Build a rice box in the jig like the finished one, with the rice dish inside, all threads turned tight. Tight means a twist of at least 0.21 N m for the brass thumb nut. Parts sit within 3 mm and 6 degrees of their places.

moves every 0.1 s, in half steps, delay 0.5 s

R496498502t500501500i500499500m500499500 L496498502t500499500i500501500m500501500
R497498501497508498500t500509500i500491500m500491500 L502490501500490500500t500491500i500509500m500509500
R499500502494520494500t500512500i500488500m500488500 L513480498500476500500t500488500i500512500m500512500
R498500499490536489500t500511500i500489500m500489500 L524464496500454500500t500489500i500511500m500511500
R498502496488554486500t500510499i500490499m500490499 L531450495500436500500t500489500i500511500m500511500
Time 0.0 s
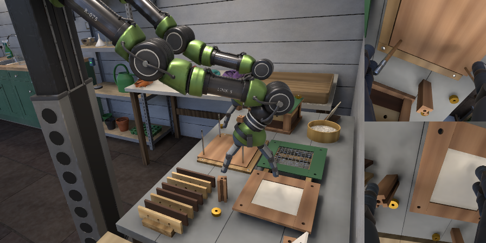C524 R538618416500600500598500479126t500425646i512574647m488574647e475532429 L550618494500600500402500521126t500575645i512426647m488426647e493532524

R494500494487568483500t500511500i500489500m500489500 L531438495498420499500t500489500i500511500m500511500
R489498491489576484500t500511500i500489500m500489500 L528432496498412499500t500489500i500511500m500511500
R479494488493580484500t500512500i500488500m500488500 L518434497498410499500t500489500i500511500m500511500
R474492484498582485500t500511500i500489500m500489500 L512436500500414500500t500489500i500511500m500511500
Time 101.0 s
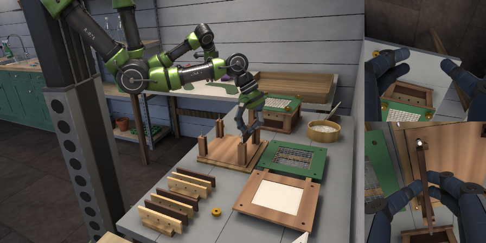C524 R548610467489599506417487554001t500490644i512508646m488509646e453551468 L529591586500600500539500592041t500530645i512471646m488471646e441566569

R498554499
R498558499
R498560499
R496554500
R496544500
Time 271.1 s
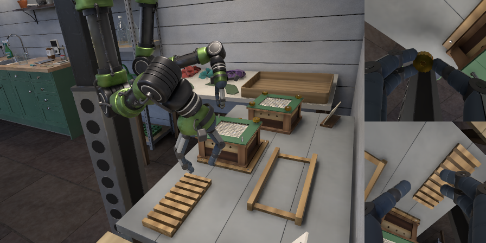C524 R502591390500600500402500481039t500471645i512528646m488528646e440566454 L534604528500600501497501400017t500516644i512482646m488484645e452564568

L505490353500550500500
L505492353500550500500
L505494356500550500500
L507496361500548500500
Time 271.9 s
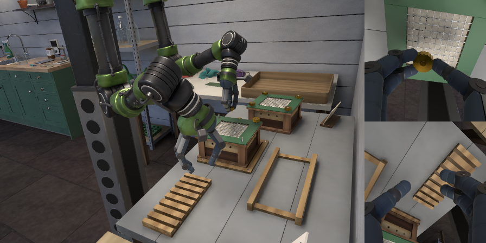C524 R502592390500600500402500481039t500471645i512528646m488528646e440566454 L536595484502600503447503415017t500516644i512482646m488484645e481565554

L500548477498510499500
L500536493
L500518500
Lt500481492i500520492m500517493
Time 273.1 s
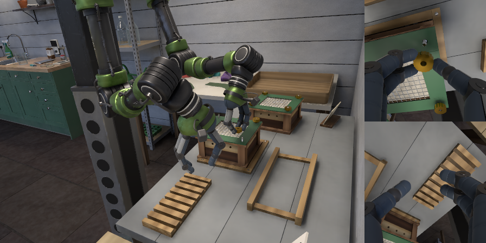C524 R502592390500600501402500481039t500471645i512528646m488528646e440566454 L537604458503600503424504436018t500517644i512482646m488484645e494558534

hold
L501498503
L503500499
L507504497
L509506494
L509506494
L506504494
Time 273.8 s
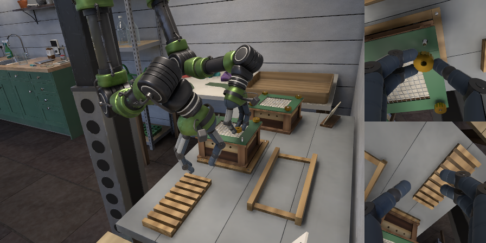C524 R502592390500600501402500481039t500471645i512528646m488528646e440566454 L537604459503600503424504436018t500518644i512482646m488484645e494558534

L506504494
L506506494
L505506496
L504508498
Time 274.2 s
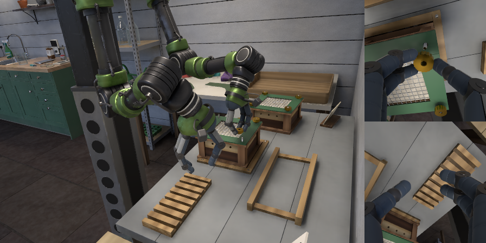C524 R502592390500600500402500481039t500471645i512528646m488528646e440566454 L539605457503600503424504436018t500518644i512482646m488484645e496558533

L502510501
L499512502
L498512503
L498512503
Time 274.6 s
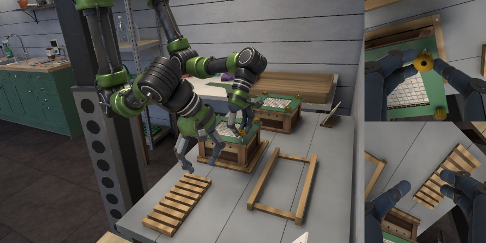C524 R502592390500600500402500481039t500471645i512528646m488528646e440566454 L540606456503600503424504436018t500518644i512482646m488484645e497557532

L498512503
L499512502
L499510502
hold
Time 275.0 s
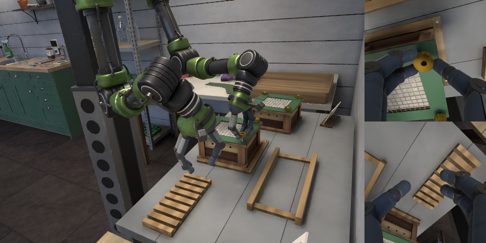C524 R502592390500600501402500481039t500471645i512528646m488528646e440566455 L540608456503600503424504436018t500518644i512482646m488484645e497557532

Lm500512495
Lt500482492i500517493m500515494
Lt500486495i500514495m500511496
Lt500483494i500516494m500513495
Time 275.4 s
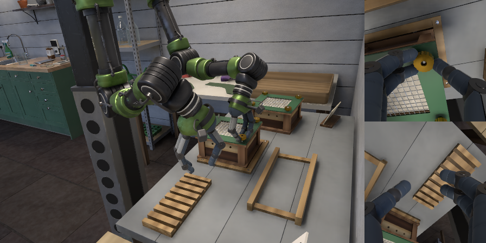C524 R502592390500600501402500481039t500471645i512528646m488528646e440566454 L540610456503600503424504436017t500518644i512482646m488484645e497557532

L498500503t500486495i500513495m500511496
Lt500495499i500505499m500504499
Lt500501500i500499500m500499500
Lt500502500i500498500m500498500
Lt500503500i500497500m500497500
Lt500504500i500496500m500496500
Lt500509500i500491500m500490501
hold
Li500495500m500493501
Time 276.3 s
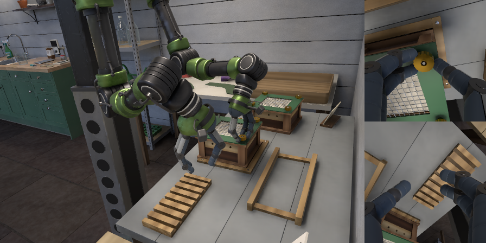C524 R502592390500600500402500481039t500471645i512528646m488528646e440566454 L540610456503600503424504436021t500519645i512480646m488483645e497557532

Lt500503501
hold
hold
L499494502m500499500
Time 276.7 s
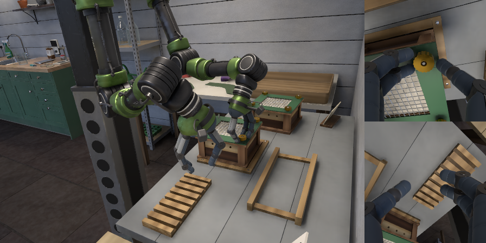C524 R502592390500600501402500481039t500471645i512528646m488528646e440566454 L540611456503600503424504436036t500527645i512473646m488475646e497557532

L499480502
L499462502
L498448503
L502444504498500499500
L521456512491502495500
L545472522482506487500
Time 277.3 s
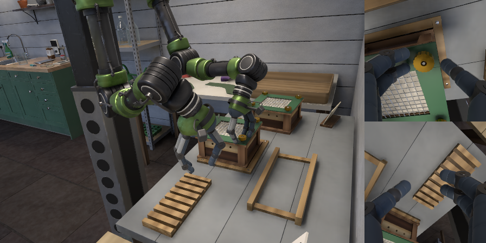C524 R502592390500600501402500481039t500471645i512528646m488528646e440566454 L540610456503600503424504436042t500530646i512471646m488472646e497557532

L576484541474510477500
L598484559467516466500
L609480580465522458500
L605476596464530451500
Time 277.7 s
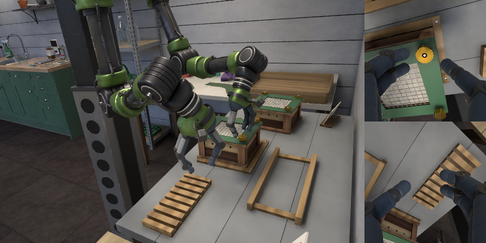C524 R502592390500600501402500481039t500471645i512528646m488528646e440566454 L541602456503600502424504436042t500530646i512471646m488471646e497557532

L591476613470538445500
L573478623475544441500
L547482627485552440500
L522488623491560441500
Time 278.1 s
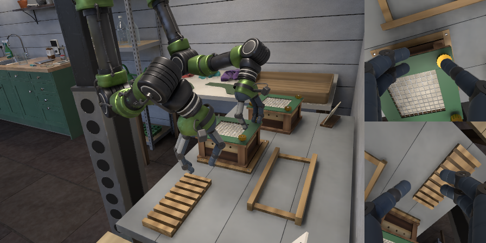C524 R502592390500600501402500481039t500471645i512528646m488528646e440566454 L554599462517598486420505440042t500530646i512471646m488471646e496559540

L493498615500566446500
L472510605506570452500
L455522594514572457500
L444532585518574462500
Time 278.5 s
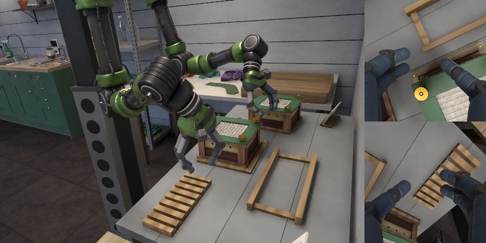C524 R502592390500600501402500481039t500471645i512528646m488528646e440566454 L570595480540584462413522457042t500530646i512471646m488471646e489563553

L437540577522576467500
L437548569525576471500
L439554566529576475500
L445558565532574477500
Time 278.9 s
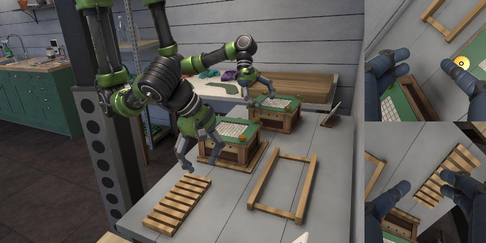C524 R502591390500600500402500481039t500471645i512528646m488528646e440566454 L570595499546570445414549491042t500530646i512471646m488471646e479565560

L454560565537574478500
L461560568540574480500
L472558570542572481500
L483554571544572482500
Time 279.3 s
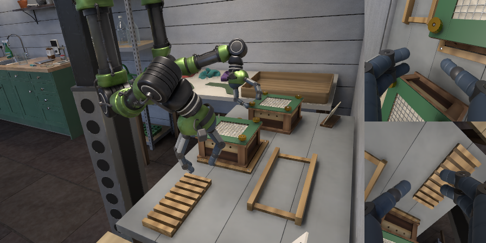C524 R502591390500600500402500481039t500471645i512528646m488528646e440566454 L560602512533569436431564533042t500530646i512471646m488471646e470566563

L493548573547570484500
L502544574549570485500
L512534573550568486500
L518528571549566488500
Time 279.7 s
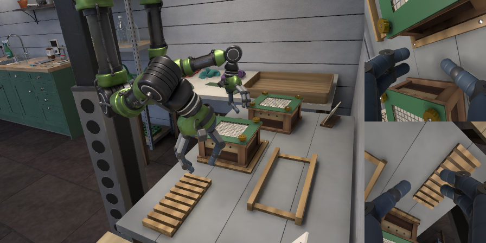C524 R502592390500600500402500481039t500471645i512528646m488528646e440566454 L552612524515579441462560571042t500530646i512471646m488471646e466565564

L524518568549562488500
L526512562547558491500
L525504552542548493500
L523500540534538495500
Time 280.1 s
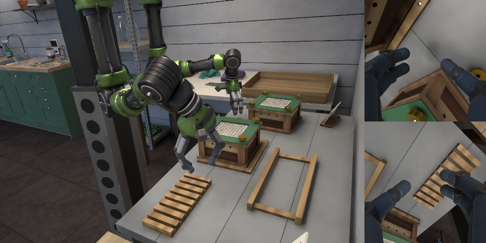C524 R502592390500600500402500481039t500471645i512528646m488528646e440566454 L551621536502592461502539592042t500530646i512471646m488471646e466565564

L516498524521524496500
L507498511
hold
hold
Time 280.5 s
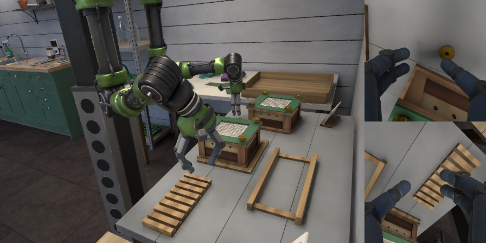C524 R502592390500600500402500481039t500471645i512528646m488528646e440566454 L555624548498599488538512592042t500530646i512471646m488471646e467566564

hold
hold
hold
hold
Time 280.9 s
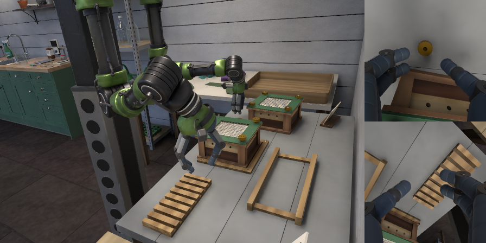C524 R502592390500600500402500481039t500471645i512528646m488528646e440566454 L558624552499600500550500587042t500530646i512471646m488471646e467566564

L498500499
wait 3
L498516503
L498532503498500499500
L495548504
L495554504
L495550504
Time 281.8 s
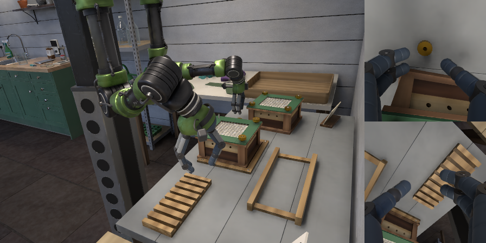C524 R502592390500600500402500481039t500471645i512528646m488528646e440566454 L558625552499600500550500587042t500530646i512471646m488471646e467566564

L498542503
L499526502
hold
hold
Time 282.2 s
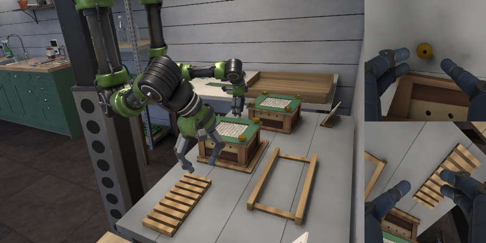C524 R502592390500600500402500481039t500471645i512528646m488528646e440566454 L558630553500600500550501587042t500530646i512471646m488471646e467566564

hold
Lt500495499i500503500m500504500
Lt500488499i500511500m500511500
Lt500488500m500511501
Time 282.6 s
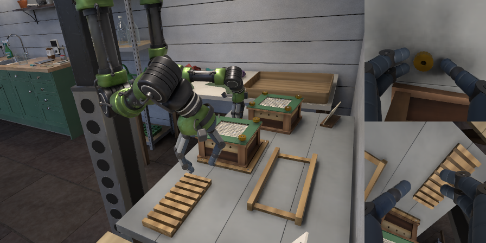C524 R502592390500600500402500481039t500471645i512528646m488528646e440566454 L557637553500600500550501587042t500530646i512471646m488471646e468566564

Lt500497500i500502500m500502500
Lt500488496i500509497m500510497
Lt500477489i500518494m500519493
L498494499t500470484i500524490m500525490
L498474499i500523491m500524490
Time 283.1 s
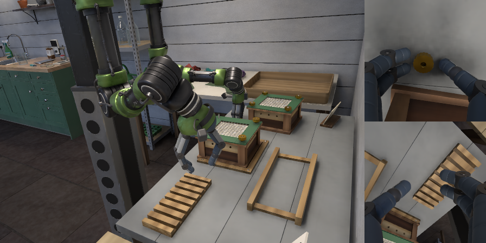C524 R502592390500600500402500481039t500471645i512528646m488528646e440566454 L557637553500600500550500587034t500526645i512474646m488475646e468566564

L497446498501502498500t500474487
L491412488500508500500t500476488
L482386475500516500500
L466376452499530502500i500522491m500523490
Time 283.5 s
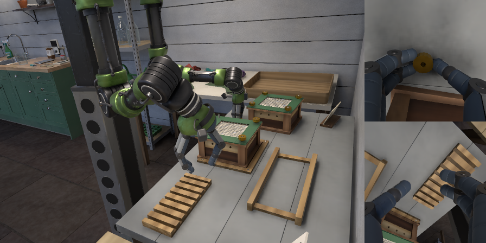C524 R502592390500600500402500481039t500471645i512528646m488528646e440566454 L557637553500600500550500587018t500516644i512482646m488482646e468566564

L454382430497542501500
L439402407497556501500
L430422392498564503500
L424436382498572503500
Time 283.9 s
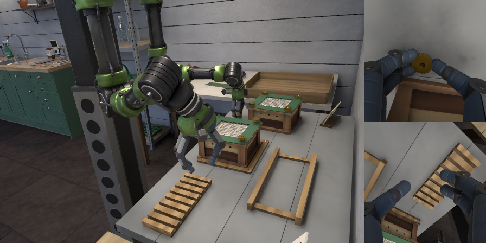C524 R502592390500600500402500481039t500471645i512528646m488528646e440566454 L557627552500600500552500585017t500516643i512482646m488481646e465565565

L422446378498574503500
L425452380498572503500
L429462389498566503500
L441482408498556503500
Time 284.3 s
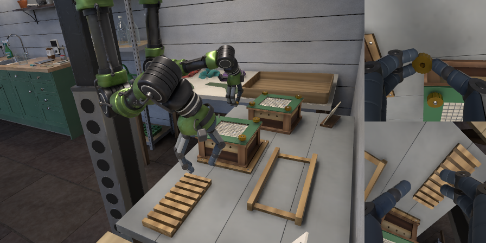C524 R502592390500600500402500481039t500471645i512528646m488528646e440566454 L549608539500600499572501569017t500516643i512482646m488481646e461565569

L454506430498544503500
L470530454498528503500
L482544473498516503500
L491536488t500477489
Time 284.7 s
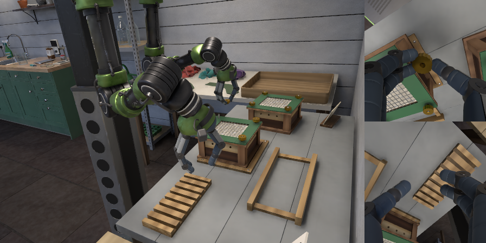C524 R502592390500600500402500481039t500471645i512528646m488528646e440566454 L536599519498600500594502534017t500516643i512482646m488481646e462565572

hold
L499506502498500499500
hold
hold
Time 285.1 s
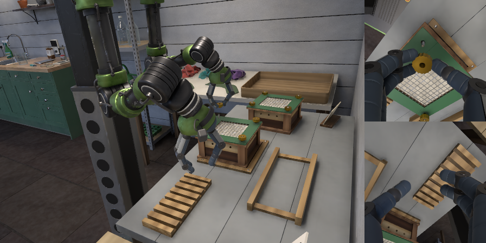C524 R502592390500600500402500481039t500471645i512528646m488528646e440566454 L529600507496600500599504510017t500516643i512482646m488481646e464565573

hold
L498500503
L499502506499500502500
L498504511
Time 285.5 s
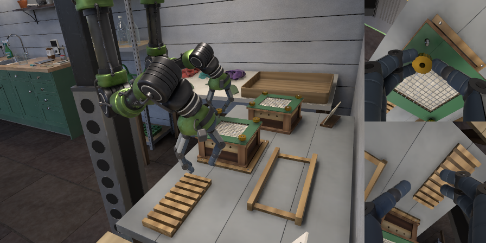C524 R502592390500600500402500481039t500471645i512528646m488528646e440566454 L528604506496600499600504508017t500516643i512482646m488482646e463565573

L500504512501500503500
L499504513501500503500
L500504512
L499504513498500503500
L500504512
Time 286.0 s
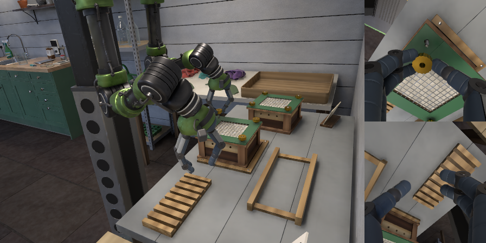C524 R502592390500600500402500481039t500471645i512528646m488528646e440566454 L528604507495600499600505509017t500516643i512482646m488482646e463565574

L499504513500500504500
L500504512
L500506512
L500508507
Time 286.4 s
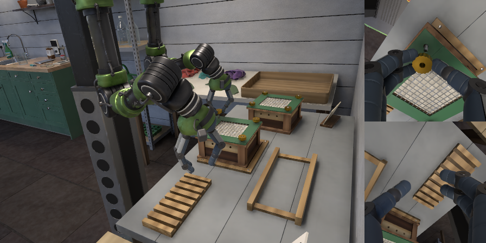C524 R502592390500600500402500481039t500471645i512528646m488528646e440566454 L529605509494600499599506509017t500516643i512482646m488482646e462564574

L498510503t500478490i500522490m500524489
L497512501
L497512501
L499512502
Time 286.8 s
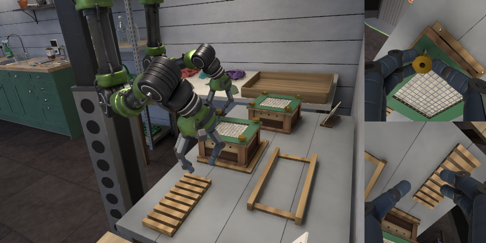C524 R502592390500600500402500481039t500471645i512528646m488528646e440566454 L529606510492600499599508508017t500516643i512482646m488482646e461564574

L499512502
L499512502m500522490
L499510502
L499506502
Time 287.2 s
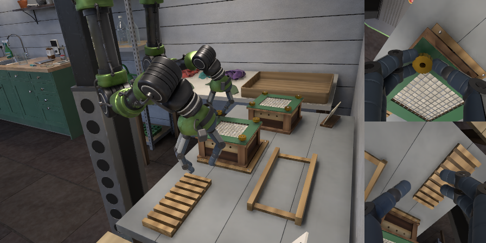C524 R502592390500600500402500481039t500471645i512528646m488528646e440566454 L529608511492600499599508509017t500516644i512483645m488482646e461564575

hold
L499498502
hold
hold
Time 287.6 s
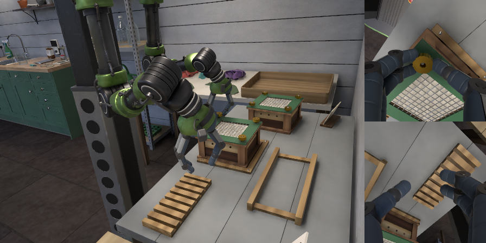C524 R502592390500600500402500481039t500471645i512528646m488528646e440566454 L529610511492600499599508509017t500516644i512483645m488482646e460564575

hold
hold
hold
Rt500491500i500509500m500509500 Lt500488496i500511496m500512496
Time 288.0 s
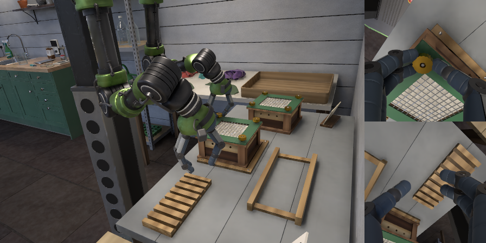C524 R502592390500600500402500481039t500471645i512528646m488528646e440566454 L529611511492600499599508508017t500516644i512483645m488482646e460564575

Rt500482500i500518500m500517500 Lt500499500i500501500m500501500
Rt500475500i500525500m500524500 Lt500501500i500499500m500499500
Rt500473500i500527500m500527500 Lt500503500i500498500m500498500
Rt500473500i500528500m500524500 Lt500503500i500497500m500497500
Rt500478500i500522500m500523500 Lt500509500i500492500m500492500
Ri500514500 Lt500518501i500482500m500481500
Rt500494500 Lt500525501i500476500m500476500
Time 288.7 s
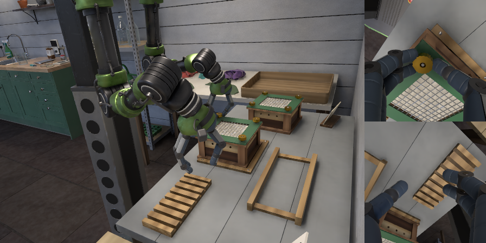C524 R502592390500600500402500481061t500460645i512538647m488538647e440566454 L529610511492600499599508508020t500517644i512481646m488481646e460564575

Lt500528501i500473500m500473500
Lt500524500i500477500m500478500
hold
Li500493500
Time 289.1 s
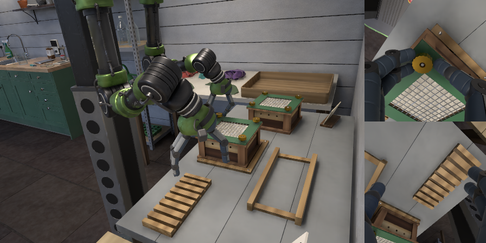C524 R502592390500600500402500481125t500428646i512571647m488569647e440566454 L529610511492600499599508509031t500524644i512475646m488475646e460564575

Lt500503500
hold
hold
hold
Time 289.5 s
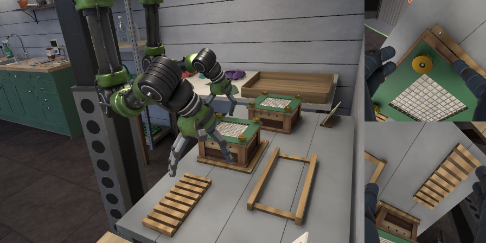C524 R502592390500600500402500481126t500425646i512574647m488574647e440566454 L529610511492600499599508509091t500554646i512446647m488446647e460564575

L497488501
L497472501
L497454501
L499444502
L498450499495494501500
L499466495488484504500
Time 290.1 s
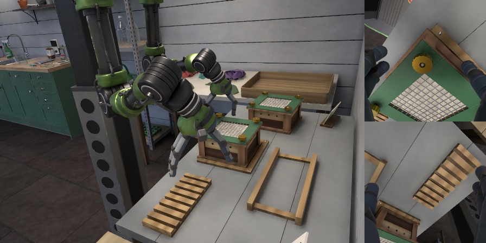C524 R502592390500600500402500481126t500425646i512574647m488574647e440566454 L529610511492600499599508509100t500559645i512442647m488442647e460564575

L499484486480470506500
L499490478470456510500
L500492472462444512500
L502488466458436515500
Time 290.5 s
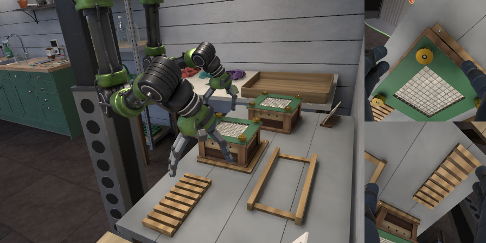C524 R502592390500600500402500481126t500425646i512574647m488574647e440566454 L529602511492600498599509509100t500559645i512442647m488442647e461564574

L505484465458432515500
L507480465457430516500
L512478465457430516500
L513478466459430517500
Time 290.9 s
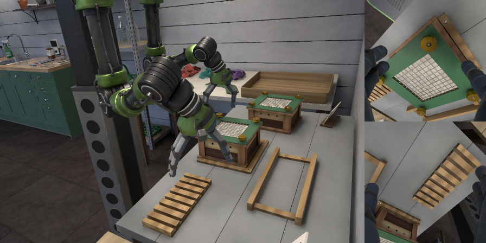C524 R502592390500600500402500481126t500425646i512574647m488574647e440566454 L529600507489597481594517529100t500559645i512442647m488442647e461564573

L516476470459430517500
L517476473461430518500
L516476477462428521500
L519476481463428522500
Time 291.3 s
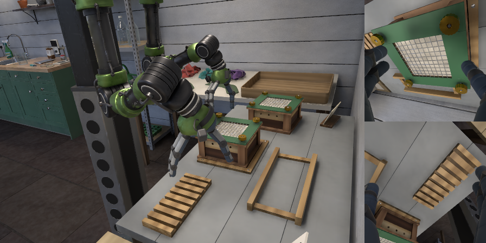C524 R502592390500600500402500481126t500425646i512574647m488574647e440566454 L530597500494588453574536557100t500559645i512442647m488442647e460564573

L520478486464428525500
L520480491466428526500
L520484498467428527500
L520486502469428528500
